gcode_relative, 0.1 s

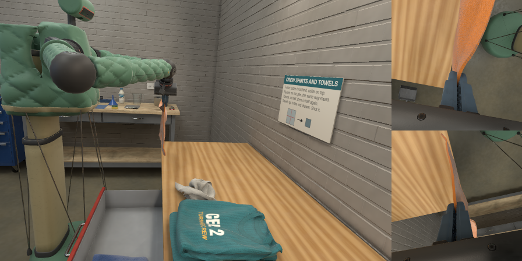R 571 -211 1208, -1 50 -87, -100 0 1, 3. L 571 193 1195, 0 -9 -100, -100 0 0, 3. Base. Camera 542 -1461 1387, 16 96 -24, 99 -14 7

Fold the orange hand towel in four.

T1 G91 G1 X0.0 Y0.0 Z0.0 A0.0 B0.0 C0.0 S2.2
T2 G91 G1 X0.0 Y0.0 Z0.0 A0.0 B0.0 C0.0 S0.6
